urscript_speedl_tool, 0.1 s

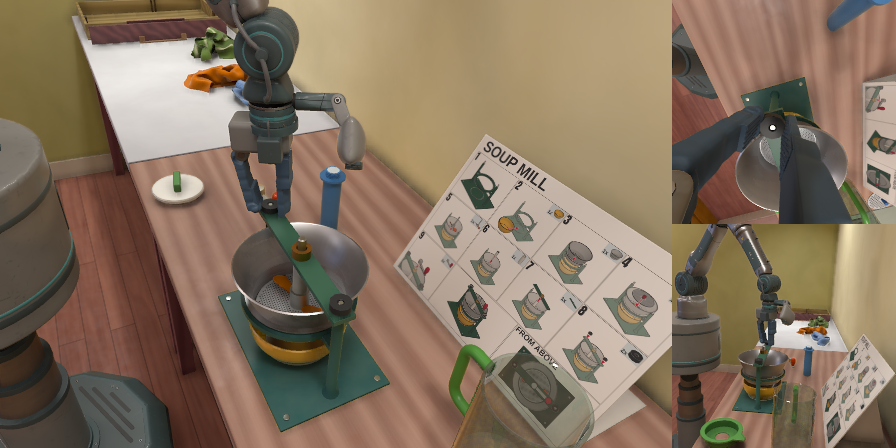R -56 441 627, 6 100 0, 100 -6 -7, 27. Camera 1413, 5 60 80, 100 -8 0

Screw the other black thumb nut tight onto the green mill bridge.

speedl(in_tool([-0.005, -0.001, 0.000, -0.01, 0.00, 0.36]), a=5)
rq_move(255)
